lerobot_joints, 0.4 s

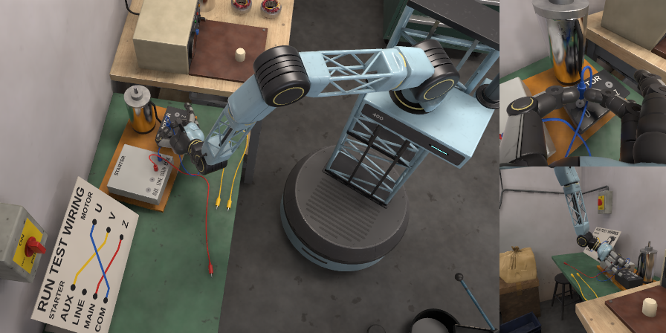R joints 38 66 -6 98 -101 52 -107, 454 -660 120, -29 -83 -48, -95 33 1, 6, tips 0 -17 159, 30 93 177, 0 12 161, -30 93 177. Torso joints 680. Base. Camera 1131 -17 1690, -40 -19 -90, -53 84 6
{"j1.pos": 37.5, "j2.pos": 66.1, "j3.pos": -6.0, "j4.pos": 98.3, "j5.pos": -100.8, "j6.pos": 51.8, "j7.pos": -106.8, "grip.pos": 4, "thumb_x.pos": 0.0, "thumb_y.pos": -17.3, "thumb_z.pos": 158.6, "index_x.pos": 30.3, "index_y.pos": 92.6, "index_z.pos": 176.9, "middle_x.pos": 0.0, "middle_y.pos": 11.8, "middle_z.pos": 160.7, "ring_x.pos": -30.3, "ring_y.pos": 92.9, "ring_z.pos": 176.9, "t1.pos": 679.6, "forward.pos": 0.0, "left.pos": 0.0, "turn_left.pos": 0.0}

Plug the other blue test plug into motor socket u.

{"j1.pos": 36.1, "j2.pos": 68.0, "j3.pos": -6.8, "j4.pos": 97.7, "j5.pos": -101.8, "j6.pos": 54.9, "j7.pos": -104.3, "grip.pos": 0, "thumb_x.pos": 0.0, "thumb_y.pos": -10.2, "thumb_z.pos": 154.4, "index_x.pos": 30.3, "index_y.pos": 93.6, "index_z.pos": 176.6, "middle_x.pos": 0.0, "middle_y.pos": 0.9, "middle_z.pos": 154.4, "ring_x.pos": -30.3, "ring_y.pos": 93.4, "ring_z.pos": 177.0, "t1.pos": 679.7, "forward.pos": 0.2, "left.pos": 0.0, "turn_left.pos": 0.0}
